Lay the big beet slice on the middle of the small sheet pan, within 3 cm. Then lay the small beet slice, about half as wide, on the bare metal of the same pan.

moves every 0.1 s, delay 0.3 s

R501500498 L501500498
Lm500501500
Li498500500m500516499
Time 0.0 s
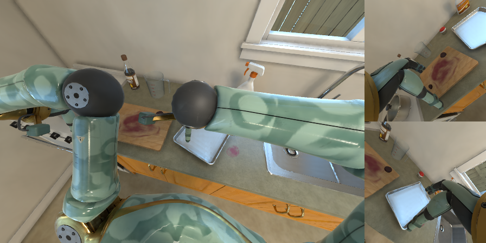C554 R507568299500600500526500597081t513490603i518589604m503590605e552521251 L425575306500600500474500403081t513510603i518411604m503411605e469527282

Li496500500m500537488
Li496500500m501547468
Li497500500m502536463
Lm501517472
hold
Lm500502494
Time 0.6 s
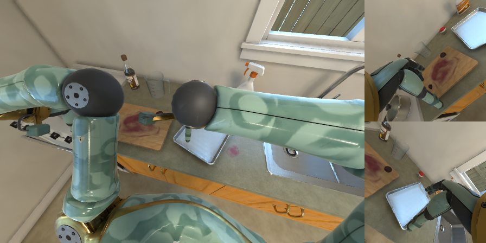C554 R507568299500600500526500597081t513490603i518589604m503590605e552521251 L425575306500600500474500403063t513510603i514411604m504459578e469527282

Lt500499500m500500496
R508500499500501500500 L504503503500500499500t500492501i499508501
R519500499500503500500 L509508510500500498500t500491499i500511497
R534500499500506500500 L516515520499500496500t500492498i500508498
R548500499501508500500 L522521528498500495500t500494494i500505494
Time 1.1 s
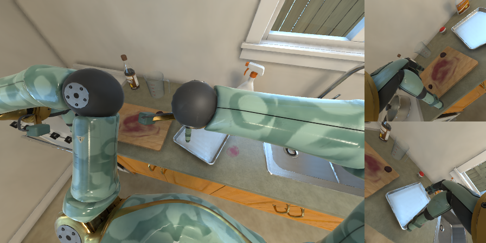C554 R507568299500600500526500597081t513490603i518589604m503590605e552521251 L425576306501600500474500403060t513510603i513411604m505464563e469527282

R554500499500509500500 L525525532498500494500t500494498i500502500
R555500498500509500500 L526525533499500494500t500487500i500513499m501500498
R553500498500509500500 L524525533499500494500t500499498i500500499m501500500
R552500498500510499500 L523526532499500493500t498502497i500498497
R552499498500510499500 L523526532499499493500t500505497m500500501
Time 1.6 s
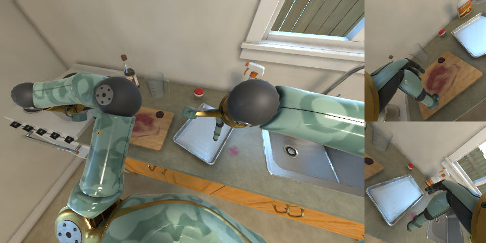C554 R530568300499600500538501592081t513490603i518589604m503590605e566522247 L436586321510599496474499403041t513497600i513424601m505463563e473534287

R553499499500509499500 L524526533499499493500t500503499
R554500499500509499500 L524526533499500493500
R554500499500510499500 L524525533499500494500
R550500499500509499500 L524525534499500494500
R543500499500508499500 L524526534499499493500
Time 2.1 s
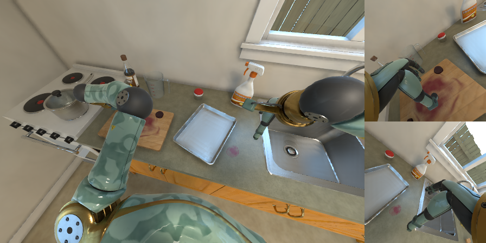C554 R559568300499600500554501584081t513490603i518589604m503590605e583529238 L449601339522597493474498403041t513497598i513424599m505463562e475544294

R533499499500506498500 L522528532499499493500
R523499499501504498500 L520531529499500493500
R513499499501503499500 L515533522500500495500
L508533513
L504528506
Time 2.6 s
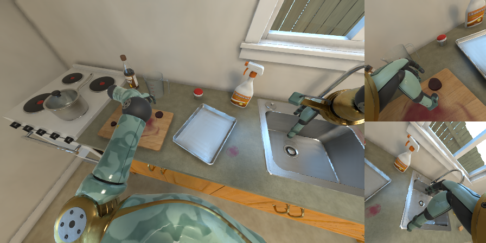C554 R582568300499600500565501576081t513490603i518589604m503590605e591536232 L462616358534593488474497403042t513497598i513424599m505463562e470556300

L501522501
L500513499
R500500498 L499504498
hold
hold
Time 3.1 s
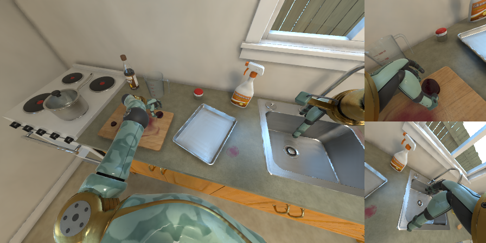C554 R585568300500600500567500575081t513490603i518589604m503590605e592537231 L466631364537592488474498403042t513497598i513424599m505463562e465569302

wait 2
L499500497
R498500498 L499500496
hold
L500499497
R499500498
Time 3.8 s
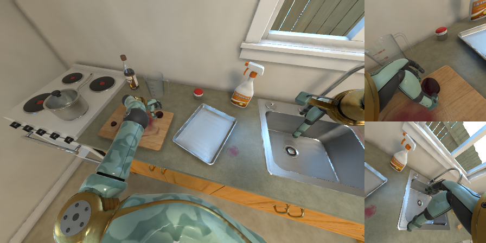C554 R585568300500600500567500575081t513490603i518589604m503590605e592537231 L466631364537592489474498403042t513497598i513424599m505463562e465570303

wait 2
L499502498499499499500
L499504498
L499504498
L499504498
L499504498
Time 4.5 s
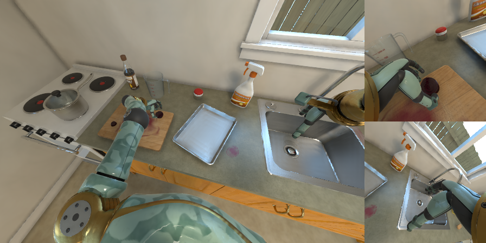C554 R584568300500600500567500575081t513490603i518589604m503590605e592537231 L466632363537592488475498403042t513497598i513424599m505463562e465570303

L500504498
L500504497
L500503497
L499503498
L499503498
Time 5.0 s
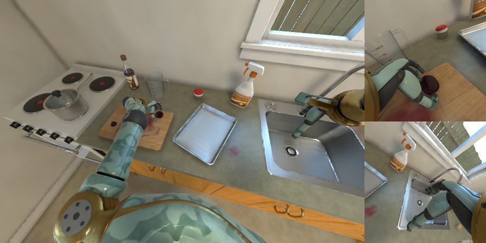C554 R584568300500600500567500575081t513490603i518589604m503590605e592537231 L466634364538592488475498403042t513497598i513424599m505463562e464572303

L499503498
L500503498
L500503497
L500504497
L500505497
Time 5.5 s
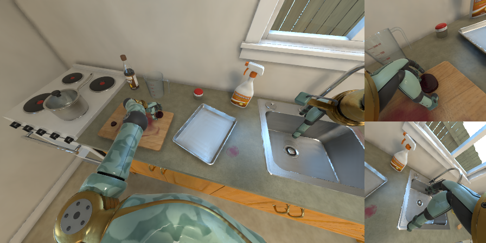C554 R584568300500600500567500575081t513490603i518589604m503590605e592537231 L466636364538592488475498403042t513497598i513424599m505463562e463573303

L500500498500500500500
hold
hold
hold
hold
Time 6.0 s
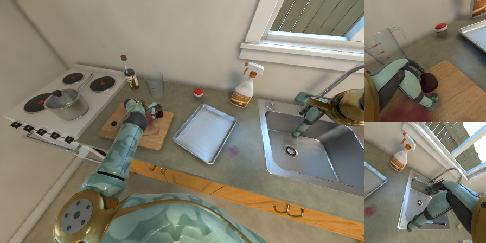C554 R585568300500600501567500575081t513490603i518589604m503590605e592537232 L466637364538592489475499403042t513497598i513423599m505463562e463574304

Li499500501
hold
L499499497
L499498497
hold
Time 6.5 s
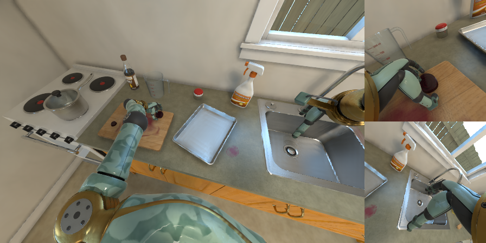C554 R584568300500600500567500575081t513490603i518589604m503590605e592537231 L466636364538592489475499403042t513498598i513424599m505463562e463574303

hold
hold
hold
hold
L500499498499501501500t500498500i501501500
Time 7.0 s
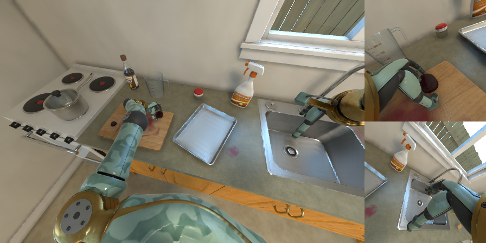C554 R584568300500600500567500575081t513490603i518589604m503590605e592537231 L466636363538592489475498403042t513498598i512424600m505463562e464573303

L500500498t500495500i501504500m500500498
L500501498t500496495i501504495m499500500
L501501498t500498500i500502500m500500499
L501502497t500501498i500500496m500500501
L500502497t500497495i500503494
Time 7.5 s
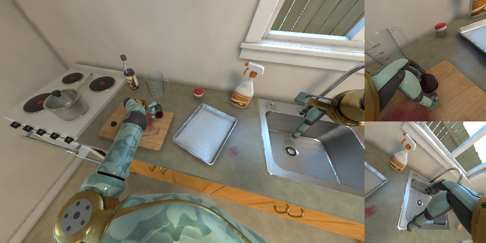C554 R584568300500600500567500575081t513490603i518589604m503590605e592537231 L466636363537592487474497403038t513495598i513426599m505463562e463573303

L500502497t500497494i500503494
L501503497t500497497i500501498
L501504497t500498500i500503499m500500499
L500503497t500500499i500500499m500501500
L499502497t500500499m500501500
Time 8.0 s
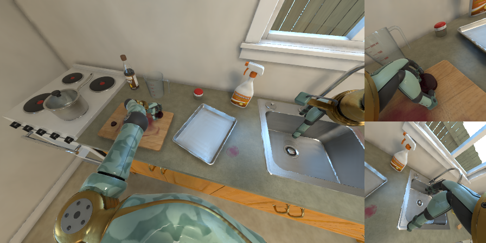C554 R584568300500600500567500575081t513490603i518589604m503590605e592537231 L466637363537592488474497403032t513491592i513431592m505463562e463574303

Lt500499500i500501500
L499501498t500496500i500504500m500500498
Lm500500497
Lt500495499
Li500504499m500500497
Lt500494498i501506499m500500497
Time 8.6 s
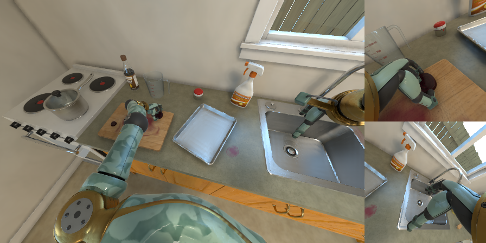C554 R584568300500600500567500575081t513490603i518589604m503590605e592537231 L466638364537592488474497403030t513490591i513432591m505464561e463575303

Lt500495499
Lm500500497
hold
hold
L499500497m500500498
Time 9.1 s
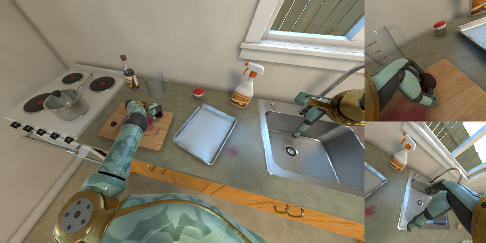C554 R584568300500600500567500575081t513490603i518589604m503590605e592537231 L466638364537592488474497403028t514488591i514432591m505464557e463575303

L499498497
L500495497
L500490497m500499499
L503483497
L508479495
L523480489500502500500
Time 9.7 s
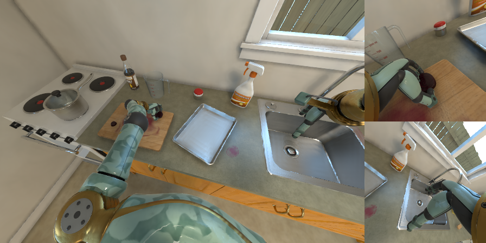C554 R584568300500600500567500575081t513490603i518589604m503590605e592537231 L467638363537592488474497403028t513488591i514433591m505464554e464574303

L538483484500505500500
L545490482500506500500
L547497482500506499500
L548500481500507499500e521490488
L547500481500507500500e514486490
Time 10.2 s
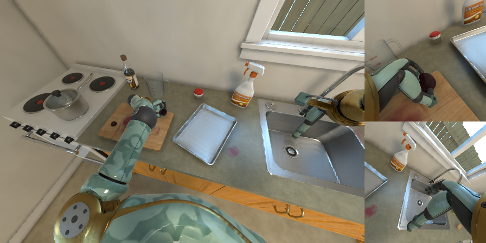C554 R584568299500600500567500575081t513490603i518589604m503590605e592537231 L477628360536592487471497404028t513488591i514433591m505463553e474565300

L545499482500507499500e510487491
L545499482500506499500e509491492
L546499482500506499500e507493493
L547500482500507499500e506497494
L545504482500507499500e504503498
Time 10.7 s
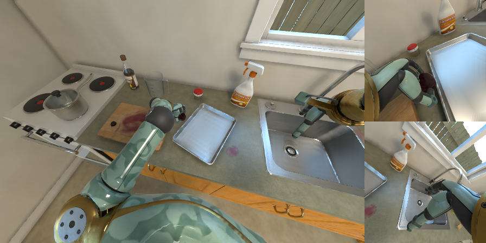C554 R584568300500600500567500575081t513490603i518589604m503590605e591537231 L503627350534592482459498409028t513488591i514433591m505463553e486558293

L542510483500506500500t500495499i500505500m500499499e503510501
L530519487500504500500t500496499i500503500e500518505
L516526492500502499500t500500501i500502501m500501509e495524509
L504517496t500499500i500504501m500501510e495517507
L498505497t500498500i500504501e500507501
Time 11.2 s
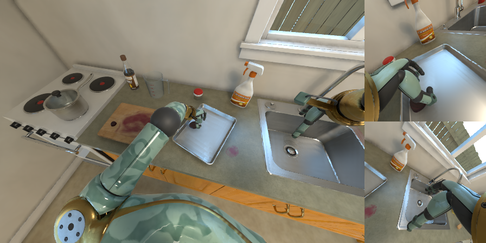C554 R584568300500600500567500575081t513490603i518589604m503590605e591537231 L529630341532592478449497414022t513484590i514438590m505463553e489556290

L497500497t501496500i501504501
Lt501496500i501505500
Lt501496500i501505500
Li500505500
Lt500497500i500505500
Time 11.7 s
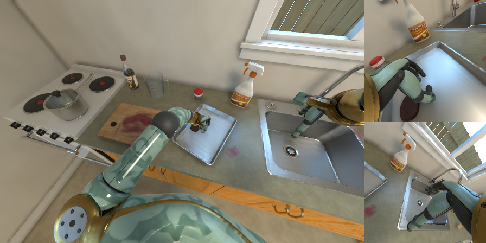C554 R584568300500600500567500575081t513490603i518589604m503590605e591536231 L534637339532592477447498415016t513481590i514443592m505463562e488561292

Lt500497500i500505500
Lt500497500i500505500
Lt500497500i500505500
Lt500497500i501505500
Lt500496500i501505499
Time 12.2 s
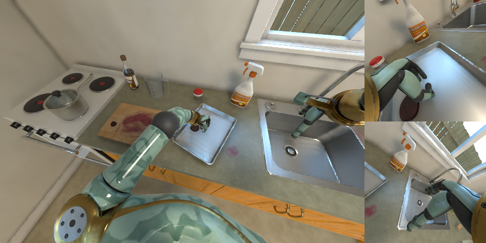C554 R584568300500600500567500575081t513490603i518589604m503590605e591537231 L534637340532592478447498415007t514476590i515450592m505463562e488562293

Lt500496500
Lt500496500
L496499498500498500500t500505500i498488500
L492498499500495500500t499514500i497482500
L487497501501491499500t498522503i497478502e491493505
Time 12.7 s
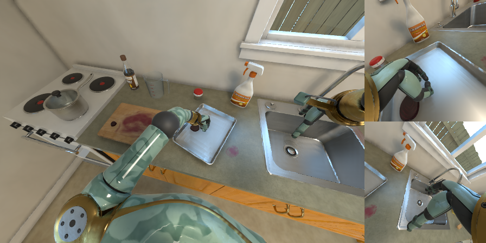C554 R584568300500600500567500575081t513490603i518589604m503590605e591537231 L534637340532592478447498415000t514470591i516457591m505463562e488561293

L482496503501487499500t499520507i498476507e485489507
L478497503500484500500t499514506i499483507e488490505
L477501501499484500500t500508504e496493500
L479503501500485500500t500505502e504498497
L483504501500487500500e507501496
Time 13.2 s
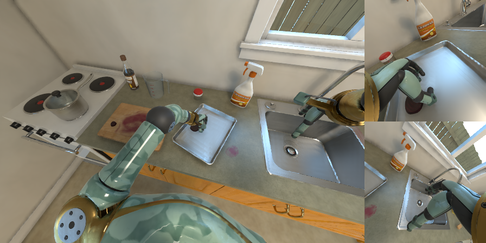C554 R584568300500600500567500575081t513490603i518589604m503590605e591537231 L528635342536592484462499408032t513491595i513430596m505463562e484556294

L487505501500489500500e504503498
L490504500500491500500
L493502500500495500500
L496501499500498500500
hold
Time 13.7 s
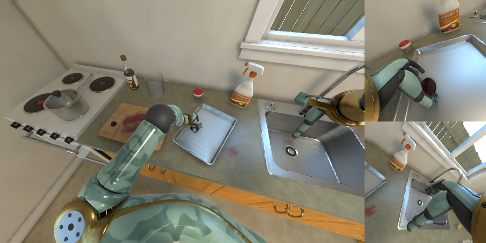C554 R584568300500600500567500575081t513490603i518589604m503590605e591537231 L520637344539592492484498401041t513497598i513424599m505463562e486555292

hold
hold
L499500499
L499502499
L499504499e496505504
L499504499e494506506
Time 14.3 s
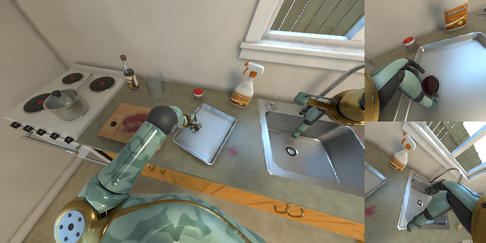C554 R584568300500600500567500575081t513490603i518589604m503590605e591537231 L518638344539592494489498401041t513498598i513424599m505463562e487555292

L499504499e495506505
L499504499e496506504
L499503498e497506504
L499503498e497505503
L499503498e498506503
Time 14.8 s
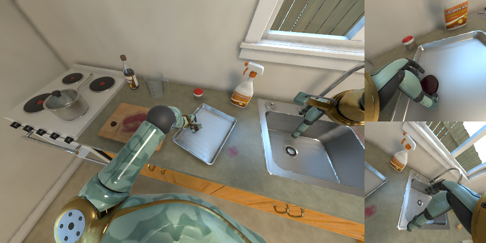C554 R584568300500600500567500575081t513490603i518589604m503590605e591537231 L518640345539592494489498401041t513498598i513424599m505463562e486556293

L498503498e498506503
L498503499e498506503
L499504499e498507503
L499506498i499499500e499507502
L499507498e499507502
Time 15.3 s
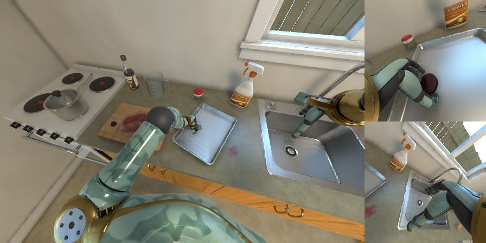C554 R584568300500600500567500575081t513490603i518589604m503590605e591537231 L518641345539592494489498401041t513498598i513424599m505463562e486558294

L499500499t499500500e499501501
L499500500
hold
hold
hold
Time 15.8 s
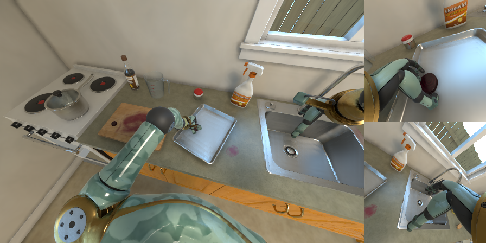C554 R584568301500600501567500575081t513490603i518589604m503590605e592537233 L519642346539592494489498401042t513497598i513423599m505463562e486559295

hold
L498499497
L498498497i499499501
L499498498i500499501
Li501500500
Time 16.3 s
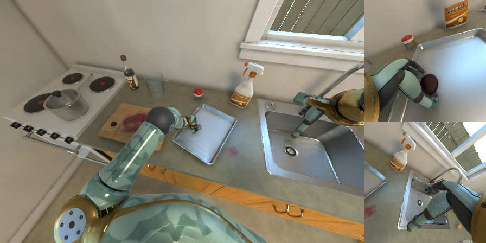C554 R584568300500600500567500575081t513490603i518589604m503590605e591537232 L518642345539592494489498401041t512497598i513424599m505463562e485558294

hold
hold
Lt500498500i500502500
L499500498t500495500i500506500m500500498
L499501498t500496495i499504495m500501500
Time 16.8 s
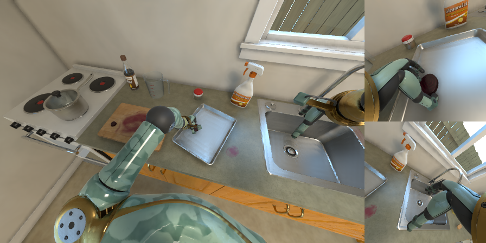C554 R584568300500600500567500575081t513490603i518589604m503590605e591537231 L518641345539592494489498401042t513497598i513424599m505463562e486558293

L499502498t500498500i500502500
L499502498t500502498i500500496m500500501
L500502498t500501500i500500499
L500503498t500497500i500503499m500500499
L499503497t500497496i500502496m500500501
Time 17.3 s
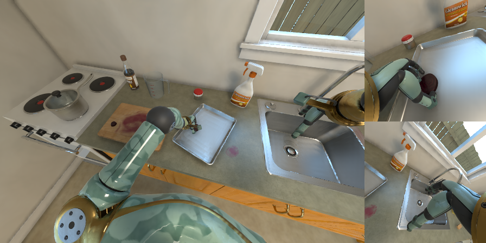C554 R584568300500600500567500575081t513490603i518589604m503590605e591537231 L519641345539592494489498401035t513493596i513428596m505464562e486558293

L499504497t500499500i500501500m499500500
L499506499t500496500i500503499m500500498e498508503
Lt500495500i500504499e496506504
L499505499500500501500m501500497
Lm500500497
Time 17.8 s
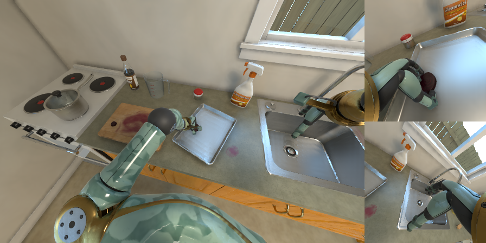C554 R584568300500600501567500575081t513490603i518589604m503590605e592537232 L519643345539592494489498401033t513492594i513431593m505464562e486559294

Lt499495498i501504497
Lt499494497i501504498m500500497
hold
Lm500500497
hold
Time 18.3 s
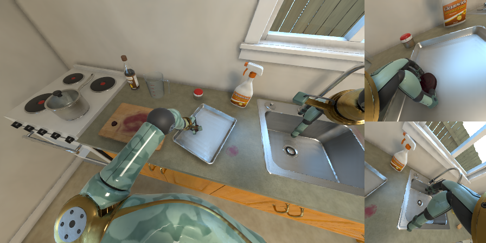C554 R584568301500600501567500575081t513490603i518589604m503590605e592537233 L519643345538592494489498401029t515490593i513434592m505464558e486560296

Lm500500498
Lm500499498
L498500499
L499499499
L499497499
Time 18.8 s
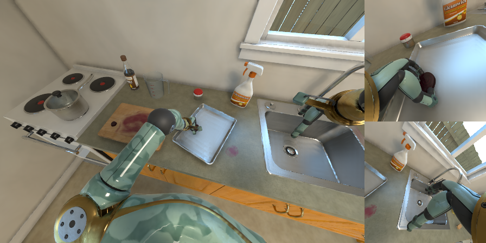C554 R584568300500600500567500575081t513490603i518589604m503590605e591537232 L519644345538592494489498401026t514488591i514435591m505463555e486560295

L499495498
L500491497
L501487497500501499500
L509487494500504499500
L523490491500507500500
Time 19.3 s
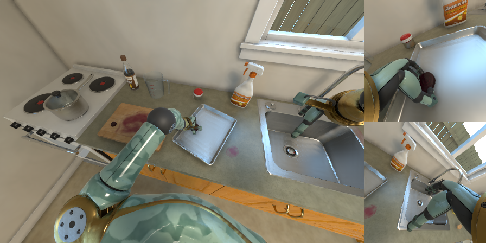C554 R584568300500600500566500575081t513490603i518589604m503590605e591537231 L519643344538592494489498401027t514487591i514434591m505462553e486559293

L529495490500509500500
L527501491500508499500
L519506493500505499500
L509510495500503499500
L502509496
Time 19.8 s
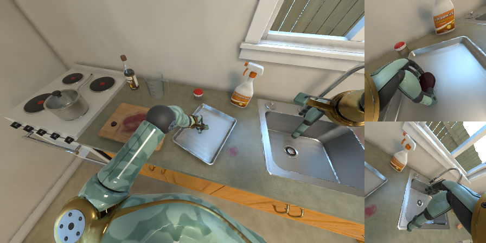C554 R584568300500600500567500575081t513490603i518589604m503590605e592537231 L528638342537592490480498402027t514487591i514434591m505462553e486556293

hold
Lt501497500i500504499
hold
L499500498
hold
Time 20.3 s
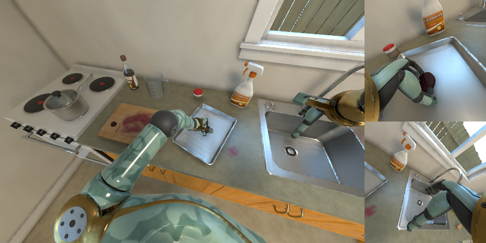C554 R584568300500600500567500575081t513490603i518589604m503590605e591537231 L534641340538592488475498403027t514487591i514434591m505462553e487561293

hold
hold
hold
L497499498
hold
L498500498
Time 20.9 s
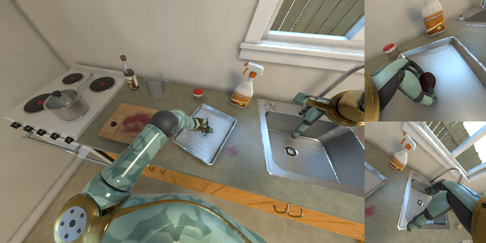C554 R584568300500600500567500575081t513490603i518589604m503590605e591537231 L534641340538592488475498403027t515488591i513435591m505462553e487561293

hold
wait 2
L498501498500500501500
L498503498
L499503498
L499503498
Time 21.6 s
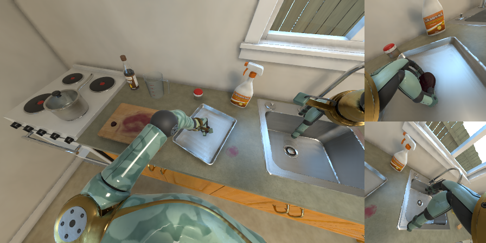C554 R584568300500600500567500575081t513490603i518589604m503590605e591537231 L534641340538592488475498403027t515488591i513435591m505462553e487561293

L498503497
L498503497
L499503498
L499503498
L498504498
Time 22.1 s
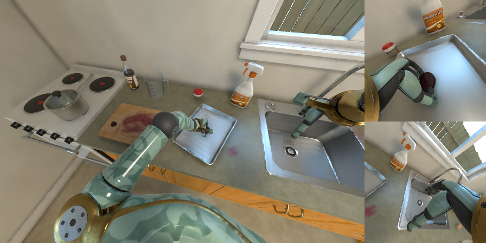C554 R584568300500600500567500575081t513490603i518589604m503590605e591537231 L534643340537592488475498403027t515488591i513435591m505462553e488563293

L498505498
L499500499
hold
hold
L498500497
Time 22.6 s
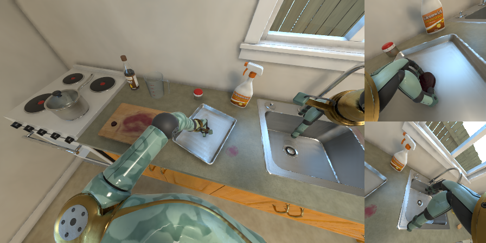C554 R584568300500600501567500575081t513490603i518589604m503590605e591537232 L534644341537592489475498403027t515488591i513435590m505462553e488564294

hold
hold
L498499497t499498500i500502500
Lt500499500i500501500
L498498498t499501500i500499500
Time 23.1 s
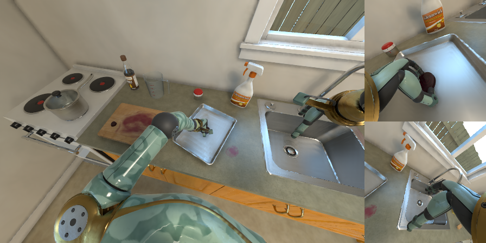C554 R584568300500600500567500575081t513490603i518589604m503590605e591537231 L534644340537592488475498403027t515488591i513435591m505462553e488564293

L499496498t500502500i500498500
L499495498t500504501i500497500
L498494498t501505502i500495502
L498490498t499506505i499493507m500501504
L498485498i500494506m500501506
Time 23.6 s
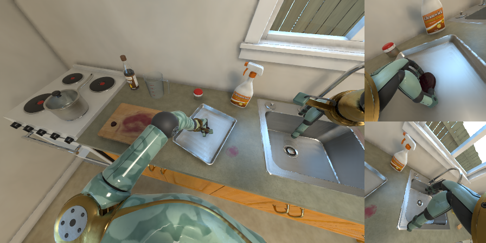C554 R584568300500600500567500575081t513490603i518589604m503590605e591537231 L534643340537592488475498403029t514489591i513433591m505462553e488563293

L495479498m500501506
L490474498t499498498i500504495m500500506
L475475499500498500500t500490495i501510495
L460480500500494500500t500496499i500503500m500500502
L452489500499489501500t500500498i500501498m500500501
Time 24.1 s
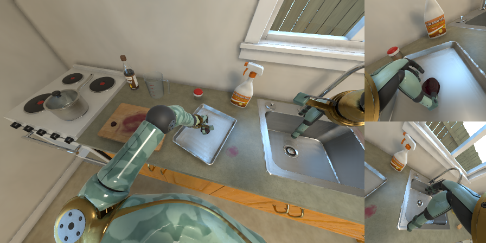C554 R584568300500600500567500575081t513490603i518589604m503590605e591537231 L532634340537592489475498403039t513496596i513426597m505464559e486556293

L450496500499485501500t500498498i500501498
L450500501499483501500t500499497i500502497
L449501502499482502500t500496498i500502499
L449500502499482502500i500504500
L449500501500482502500i500502499
